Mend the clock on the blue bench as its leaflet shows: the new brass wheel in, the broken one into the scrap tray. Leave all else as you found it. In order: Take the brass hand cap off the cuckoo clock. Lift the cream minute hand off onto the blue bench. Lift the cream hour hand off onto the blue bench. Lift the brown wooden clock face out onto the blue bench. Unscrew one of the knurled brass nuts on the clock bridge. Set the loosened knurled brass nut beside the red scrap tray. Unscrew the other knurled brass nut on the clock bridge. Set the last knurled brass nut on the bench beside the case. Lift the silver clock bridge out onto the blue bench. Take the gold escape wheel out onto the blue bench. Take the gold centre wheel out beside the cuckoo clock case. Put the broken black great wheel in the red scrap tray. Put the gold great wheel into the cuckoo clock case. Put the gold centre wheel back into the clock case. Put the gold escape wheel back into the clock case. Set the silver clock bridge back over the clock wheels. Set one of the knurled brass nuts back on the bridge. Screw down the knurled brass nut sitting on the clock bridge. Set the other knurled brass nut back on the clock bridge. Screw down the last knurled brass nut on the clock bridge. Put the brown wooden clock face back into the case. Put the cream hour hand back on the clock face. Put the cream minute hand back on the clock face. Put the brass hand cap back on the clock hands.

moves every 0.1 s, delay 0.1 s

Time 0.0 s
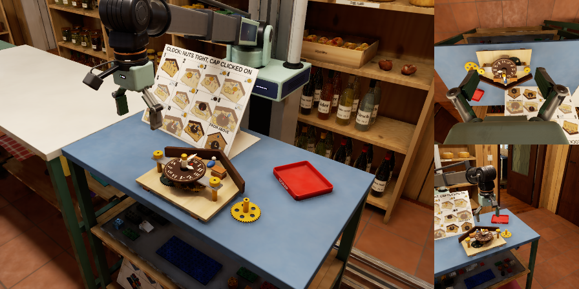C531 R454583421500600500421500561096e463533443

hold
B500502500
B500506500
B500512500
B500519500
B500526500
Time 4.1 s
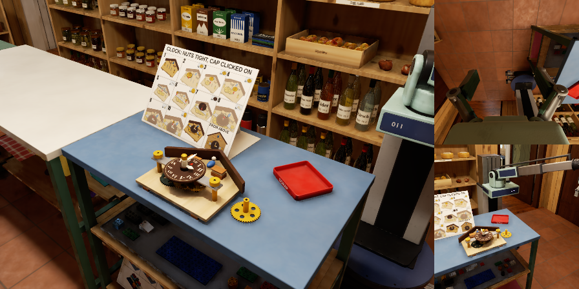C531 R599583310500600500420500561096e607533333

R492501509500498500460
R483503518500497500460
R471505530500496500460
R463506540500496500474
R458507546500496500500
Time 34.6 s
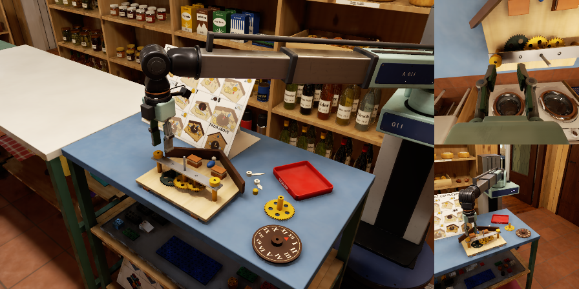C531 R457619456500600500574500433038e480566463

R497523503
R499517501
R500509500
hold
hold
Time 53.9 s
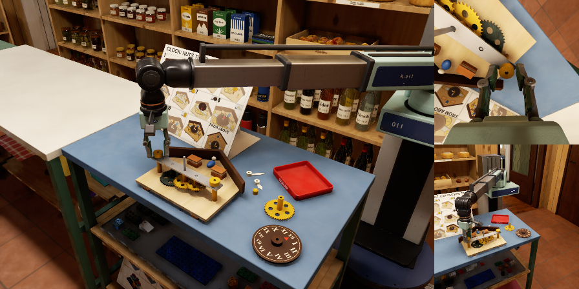C531 R455627457500600500401500513035e479571463

R500500500500577500500
R500500500500576500500
R500500500500576500500
R500500500499576500500
R500500500499576500500
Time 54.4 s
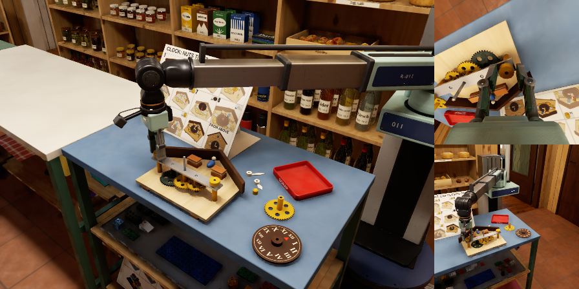C531 R455627457500600500457500590035e479571463

R500500500500576500500
R500500500500576500500
R500500500500577500500
R500500500500577500500
R500500500500576500500
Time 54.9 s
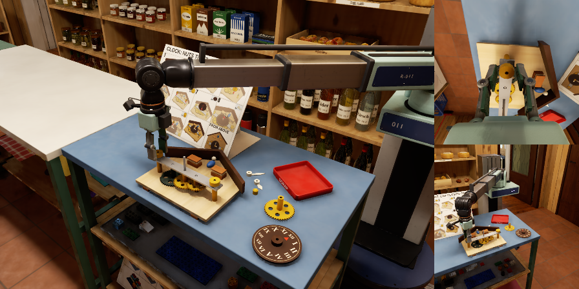C531 R455627457500600500570500572035e479571463

R500500500500576500500
R500500500500576500500
R500500500500576500500
R500500500500576500500
R500500500500577500500
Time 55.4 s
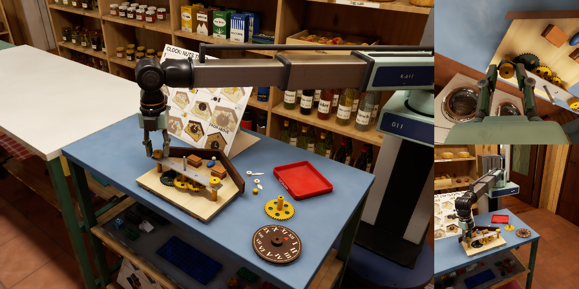C531 R455627457500600500598500481035e479571463

R500500500500573500486
R500500500500552500500
R500500500500528500500
hold
hold
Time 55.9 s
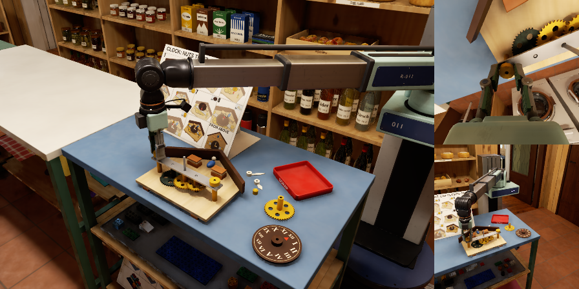C531 R455627457500600500547500412027e479571463

hold
hold
R500500500500500501490
hold
hold
R500500500500500500500
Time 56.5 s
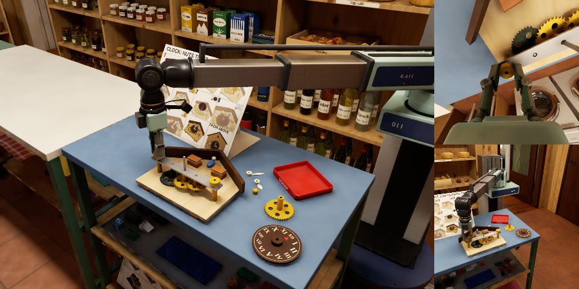C531 R455627457500600500546500411027e479571463

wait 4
R500500500500475500500
R500500500500450500500
R500500500500431500500
R500500500500426500500
R500500500500424500500
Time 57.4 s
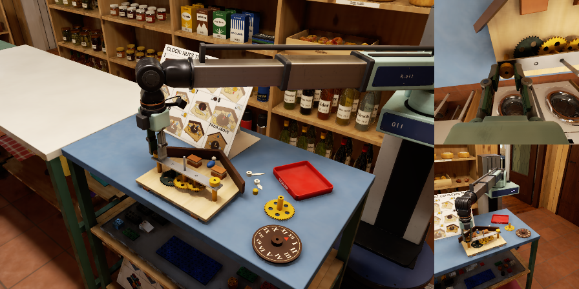C531 R455627457500600500585500448027e479571463

R500500500500423500500
R500500500500422500500
R500500500500422500500
R499500500500422500500
R499500500500423500500
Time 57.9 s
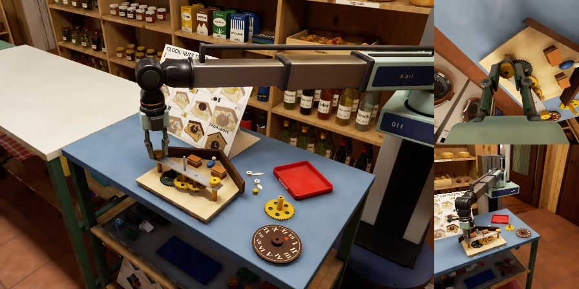C531 R455627457500600500584500554027e479571463

R499500500500423500500
R499500500500423501500
R499500500500422500500
R499500500500422500500
R499500500500422500500
